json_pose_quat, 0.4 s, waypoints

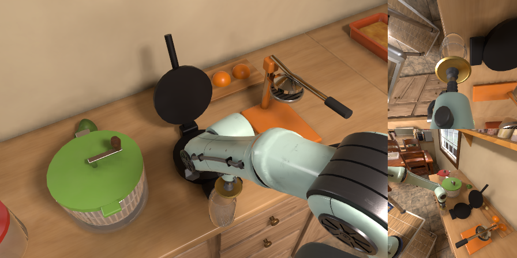R 489 374 1069, 0 -1 -100, 65 76 -1, 0. Camera 52 286 1805, 61 24 -76, 31 -95 -5
{"arm": {"position": [0.489, 0.374, 1.069], "rotation": [0.000, 0.347, 0.938, -0.003], "gripper": 0.000}}

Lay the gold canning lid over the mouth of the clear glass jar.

{"arm": {"position": [0.479, 0.386, 1.036], "gripper": 0.040}}
